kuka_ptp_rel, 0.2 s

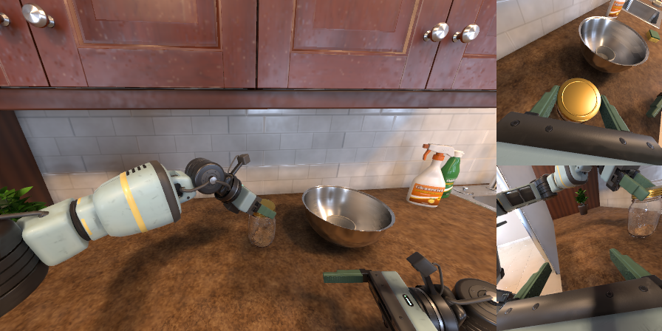R joints 43 80 -30 129 -30 33 -81, 403 -192 993, 24 95 -21, 97 -25 1, 110. L joints 121 13 -84 72 -83 48 -6, 643 -94 1057, 32 -69 -65, -90 -44 1, 72. Torso joints 399. Camera 210 -9 1345, 93 -10 -34, -10 -99 0

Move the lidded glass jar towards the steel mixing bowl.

R: PTP_REL {A1 0.06, A2 -0.02, A3 -0.04, A4 0.02, A5 -0.08, A6 -0.02, A7 0.08}
L: PTP_REL {A1 -0.25, A2 -3.86, A3 -0.66, A4 -9.40, A5 -1.48, A6 -0.72, A7 0.89}
L: GRIP(62.3)
